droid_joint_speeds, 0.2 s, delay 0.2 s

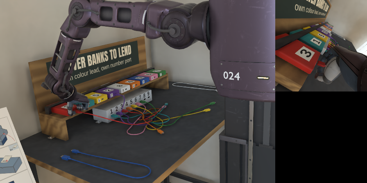R joints -6 104 -76 77 -79 51 -14, 9 -673 936, -8 -28 -96, -100 4 7, 10, tips 14 24 90, 14 55 92, 5 38 58, -9 34 51, -19 34 47. Torso joints 752. Base. Camera 712 175 1322, -76 -59 -29, -59 80 -9

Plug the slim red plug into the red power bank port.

[-0.02, 0.06, 0.01, 0.19, -0.08, -0.03, 0.17, 0.89, 0.000, 0.000, 0.000, 0.000, 0.000, 0.000, 0.000, -0.002, 0.007, 0.000, 0.000, 0.000, 0.000, 0.000, 0.000, 0.000, 0.000, 0.000, 0.00]
